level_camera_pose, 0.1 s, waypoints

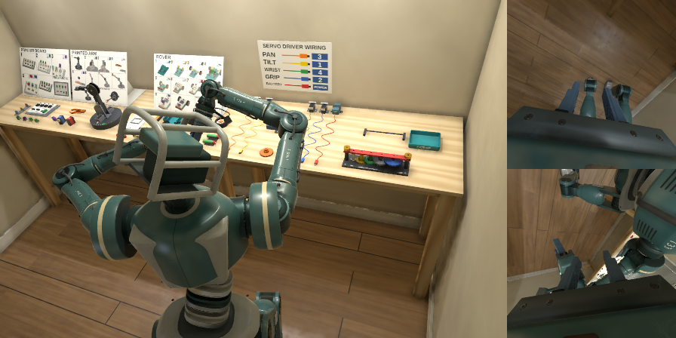R -316 761 1005, -45 73 -51, 34 -39 -86, 42. L -448 933 1029, 0 100 0, 100 1 -7, 42. Base. Camera 1067, -9 66 75, 99 14 0
R421690501455573449534461414042 L388733507500600500600501493042 B500500500

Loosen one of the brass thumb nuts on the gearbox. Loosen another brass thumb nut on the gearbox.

R418730536487598484483482403042 L380737506500600501585501447042
